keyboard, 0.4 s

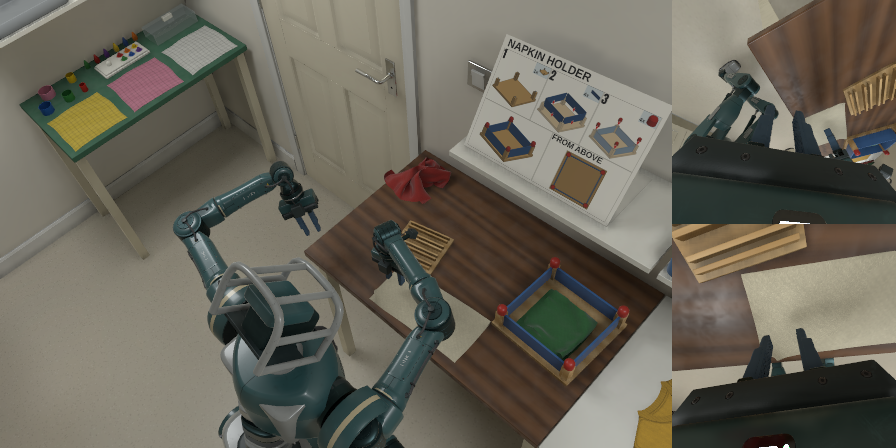R -44 1538 989, 3 100 -4, 79 -5 -61, 34. L -284 1469 1143, 28 91 -31, 96 -25 14, 26. Base. Camera 2369, -11 78 61, 99 14 0

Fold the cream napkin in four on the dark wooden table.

R> a16 f12 w22 e5
